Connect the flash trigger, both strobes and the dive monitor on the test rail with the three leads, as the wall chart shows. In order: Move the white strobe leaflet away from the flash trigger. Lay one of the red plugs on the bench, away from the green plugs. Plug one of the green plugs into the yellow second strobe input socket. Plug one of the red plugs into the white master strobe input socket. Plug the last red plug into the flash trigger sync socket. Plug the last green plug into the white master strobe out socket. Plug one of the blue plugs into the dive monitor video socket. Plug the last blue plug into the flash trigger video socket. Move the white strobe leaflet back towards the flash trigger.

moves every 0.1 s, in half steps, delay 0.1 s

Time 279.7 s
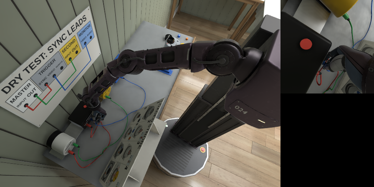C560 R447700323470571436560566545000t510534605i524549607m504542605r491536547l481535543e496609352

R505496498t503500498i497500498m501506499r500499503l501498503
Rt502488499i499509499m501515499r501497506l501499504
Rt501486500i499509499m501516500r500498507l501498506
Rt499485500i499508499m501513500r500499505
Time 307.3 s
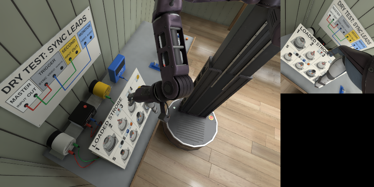C560 R508624312508600501407507537080t513489603i520588605m505590605r491534555l482533549e521546363

R519492494505500507500e509478471
Re503494490
hold
hold
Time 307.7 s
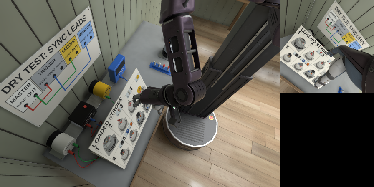C560 R511623311503600503407501537080t513489603i520588605m505590605r491534555l482533549e524539355

hold
hold
hold
R503500499
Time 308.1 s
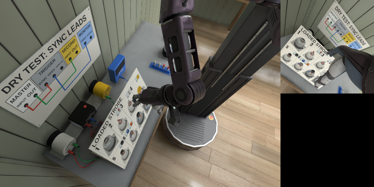C560 R511623311503600504407501537080t513489603i520588605m505590605r491534555l482533549e524539355

hold
hold
hold
hold
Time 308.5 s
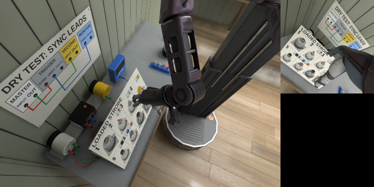C560 R511623311503600504407502537080t513489603i520588605m505590605r491534555l482533549e524539355

hold
hold
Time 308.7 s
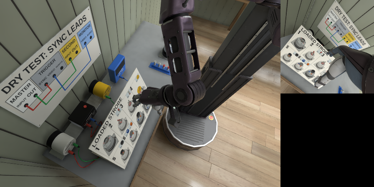C560 R511623311503600504407502537080t513489603i520588605m505590605r491534555l482533549e524539355

hold
hold
hold
hold
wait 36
done
